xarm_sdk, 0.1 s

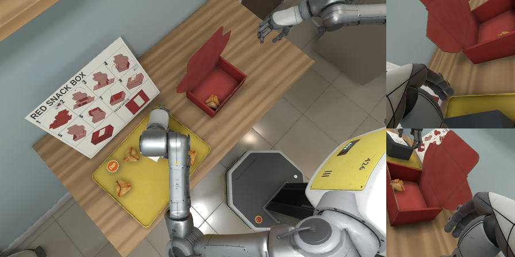R 565 -284 172, 10 10 -99, 70 70 14, 38, tips 14 24 134, 25 77 135, 6 78 135, -12 79 131. L 620 267 114, 10 8 -99, -67 74 0, 78, tips 11 -4 134, 25 -98 135, 7 -98 136, -11 -43 71. Base. Camera 375 346 939, 18 -18 -97, -71 -71 0
right.set_servo_cartesian([565.5, -283.7, 171.5, 171.8, 0.2, 135.1])
right.set_gripper_position(311)
right.move_thumb(14.1, 23.6, 134.3)
right.move_index(24.8, 77.4, 135.2)
right.move_middle(6.1, 78.0, 135.0)
right.move_ring(-11.7, 78.5, 131.1)
left.set_servo_cartesian([619.7, 267.5, 114.1, -179.7, 7.4, -138.1])
left.set_gripper_position(637)
left.move_thumb(10.9, -3.9, 134.2)
left.move_index(25.4, -97.9, 135.4)
left.move_middle(7.1, -97.5, 135.7)
left.move_ring(-10.6, -43.1, 70.8)
base.move(0.0, 0.0, 0.0)

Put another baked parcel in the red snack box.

right.set_servo_cartesian([565.4, -283.8, 171.5, 171.7, 0.2, 135.1])
right.set_gripper_position(313)
right.move_thumb(13.8, 23.5, 134.2)
right.move_index(24.8, 77.9, 135.1)
right.move_middle(6.1, 78.1, 134.9)
right.move_ring(-11.6, 78.6, 131.1)
left.set_servo_cartesian([628.3, 321.6, 116.2, -179.8, 6.9, -136.6])
left.set_gripper_position(638)
left.move_thumb(11.0, -3.7, 134.2)
left.move_index(25.4, -98.1, 135.4)
left.move_middle(7.1, -97.7, 135.8)
left.move_ring(-10.6, -43.1, 70.9)
base.move(0.0, 0.1, 0.0)
